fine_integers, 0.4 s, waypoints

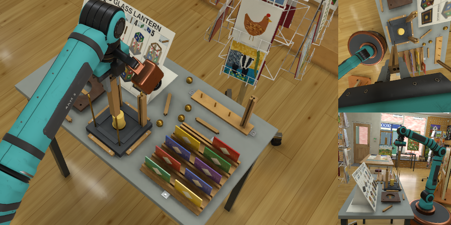R 501 98 361, 0 0 -100, 100 -2 0, 21. Camera 78 -397 1172, 46 32 -83, 62 -78 4
50142,9838,36076,22373,22014,34,2149

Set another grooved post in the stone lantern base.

50213,9883,34963,22376,22018,25,48
